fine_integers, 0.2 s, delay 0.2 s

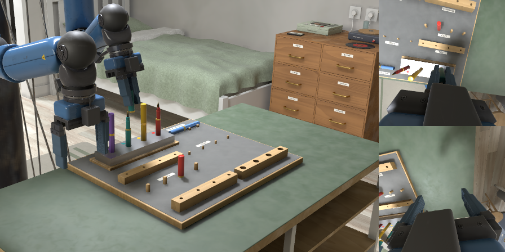R 611 -187 1014, 0 0 -100, 0 -100 0, 94. L 433 108 1023, 30 0 -95, 0 -100 0, 16. Base. Camera 1453 -784 1474, -63 69 -36, 73 68 3
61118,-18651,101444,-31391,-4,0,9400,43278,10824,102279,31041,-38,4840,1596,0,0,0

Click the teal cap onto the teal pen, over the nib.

61096,-18644,101464,-31399,-8,6,9400,39058,13083,101296,30998,-41,5066,0,0,-2,-1
